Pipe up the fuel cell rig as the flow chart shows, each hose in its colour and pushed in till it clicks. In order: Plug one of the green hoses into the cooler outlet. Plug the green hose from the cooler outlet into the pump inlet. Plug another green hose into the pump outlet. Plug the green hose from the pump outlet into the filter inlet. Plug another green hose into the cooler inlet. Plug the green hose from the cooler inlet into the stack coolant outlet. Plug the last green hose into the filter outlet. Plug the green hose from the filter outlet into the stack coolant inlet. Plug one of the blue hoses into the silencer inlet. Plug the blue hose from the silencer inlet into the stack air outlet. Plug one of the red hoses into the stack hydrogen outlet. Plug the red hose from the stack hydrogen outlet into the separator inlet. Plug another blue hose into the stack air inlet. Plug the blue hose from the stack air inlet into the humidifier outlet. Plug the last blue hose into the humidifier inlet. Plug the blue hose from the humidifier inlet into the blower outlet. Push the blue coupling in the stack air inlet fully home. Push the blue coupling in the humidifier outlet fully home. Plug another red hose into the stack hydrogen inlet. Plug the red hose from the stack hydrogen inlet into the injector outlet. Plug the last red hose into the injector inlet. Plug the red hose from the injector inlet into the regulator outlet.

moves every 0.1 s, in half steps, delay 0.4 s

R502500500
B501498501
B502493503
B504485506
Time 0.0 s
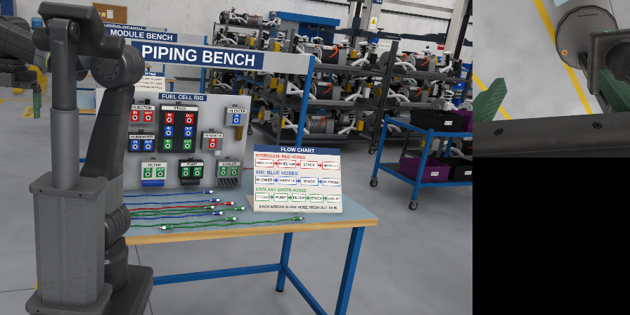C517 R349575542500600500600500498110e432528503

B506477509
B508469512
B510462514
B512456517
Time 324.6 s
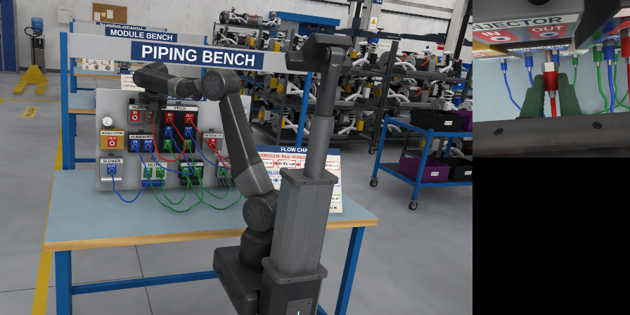C517 R420602676486592537594500534016e493544588

hold
hold
R500498506500502500500
R498498512502504501500
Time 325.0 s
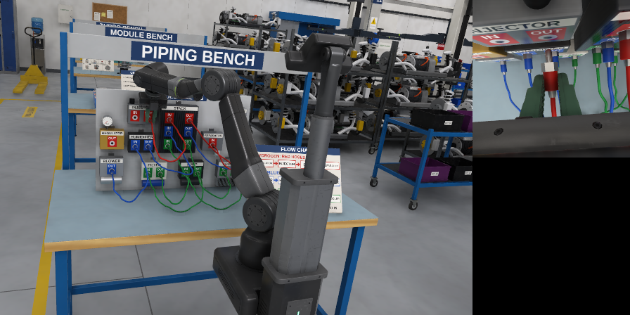C517 R420601676486592537594500534016e493544588

R495500515
R498498512
R498496512
R499496510
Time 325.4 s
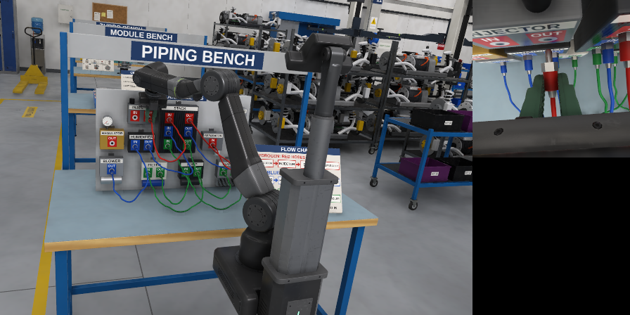C517 R420602677487592538594500533016e492545589

R500498506
R501498504
hold
hold
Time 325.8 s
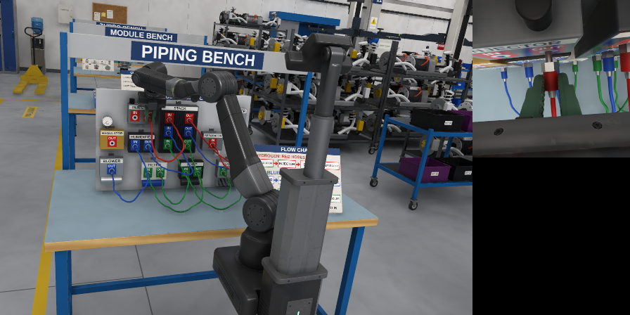C517 R419602680487592538595500532016e490546591

R499498510
R494498519504500501500
R492498527
R492498527
R492498525
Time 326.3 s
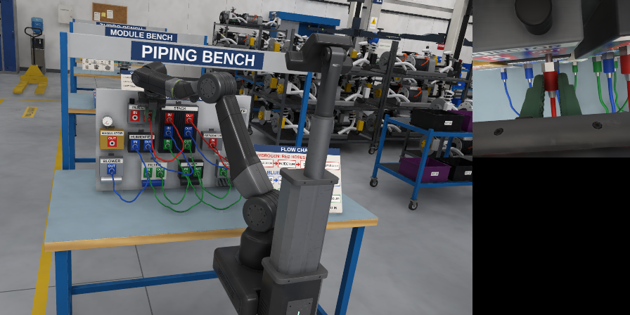C517 R418602680487592538595500532016e490547592

hold
hold
R500498506503498503500
R503496497499498502500
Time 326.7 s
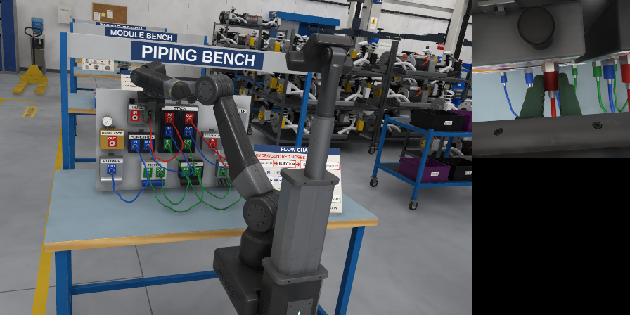C517 R418602682488592538595499532016e488549594

R504496495
R504496495
hold
hold
R502496501
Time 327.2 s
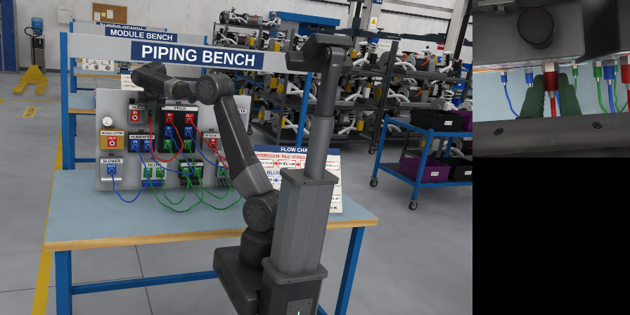C517 R418602682487592537594500533016e489548593

R501498502500500500515
hold
R501498502
hold
hold
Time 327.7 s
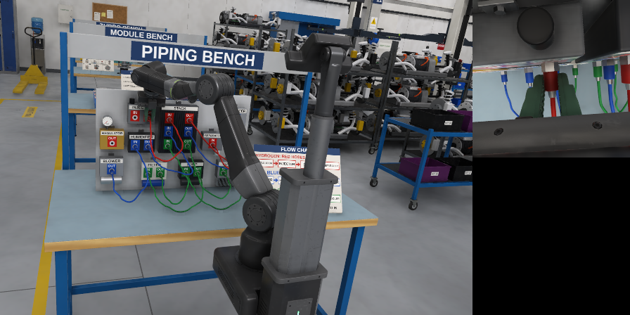C517 R418602682487592537594500533016e488548594

hold
hold
hold
hold
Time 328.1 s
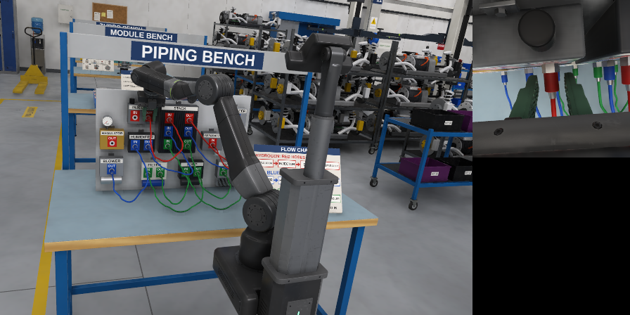C517 R417602683487592537594500533031e488549594

R505476489
R512452481
R523432472500492500500
R535428467498484499500
R546426464494474498500
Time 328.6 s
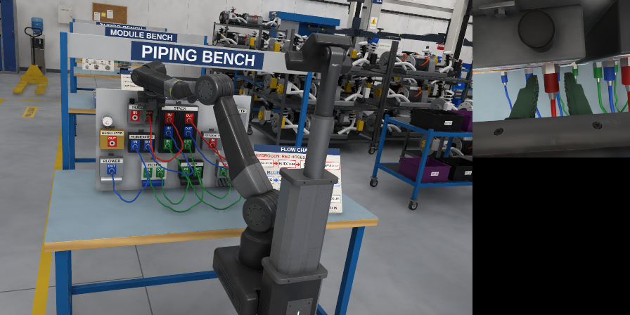C517 R418601683487592537594500533031e489548593

R556434467493468496500
R560448474495464496500
R562462481495462496500
R563478492495460496500
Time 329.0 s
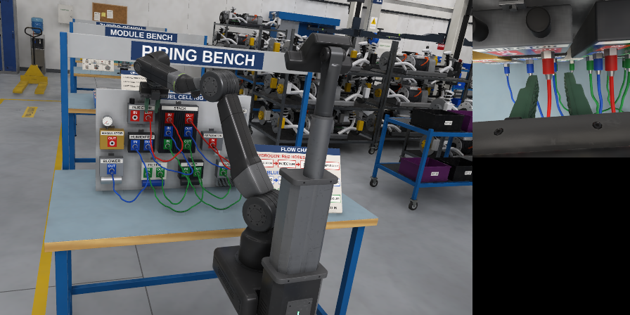C517 R423587677485592535591500540031e496542588

R563490500497460497500
R561498504497462497500
R562498502497462497500
R562496502497462497500
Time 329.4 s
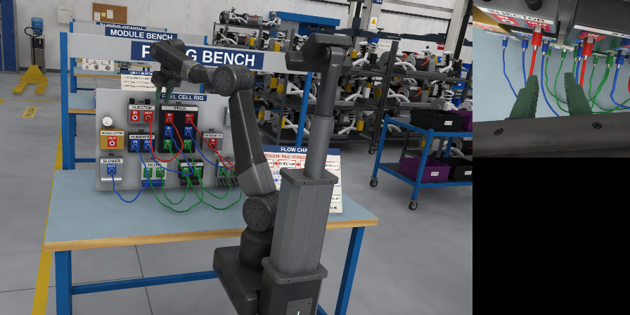C517 R435578672479594526577499564031e506537585

R564496503497462495500
R563496505497460495500
R561498504497460495500
R561498504499462496500
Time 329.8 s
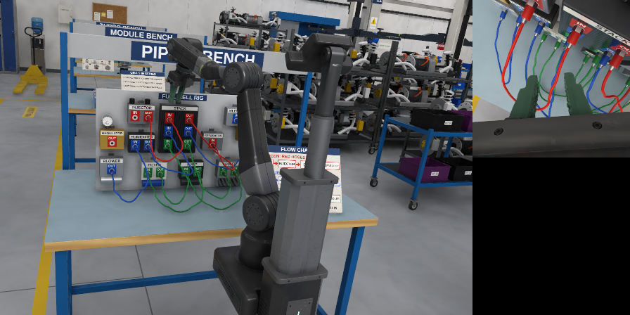C517 R448577673474595517556500583031e513535585

R562498502499462496500
R562496502499462496500
R562498502499460496500
R561498504500460494500
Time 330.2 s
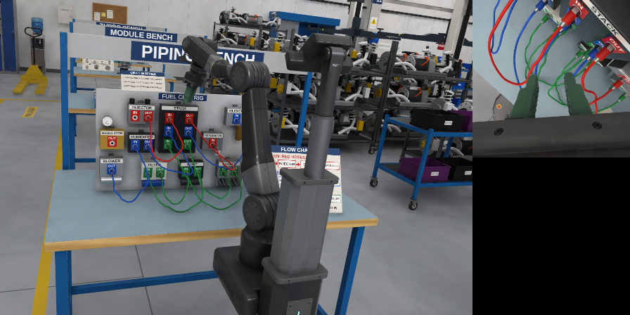C517 R460577674474596508529500596031e517535587

R561498504500462494500
R558496503501464496500
R552498501501468496500
R532498499501480496500
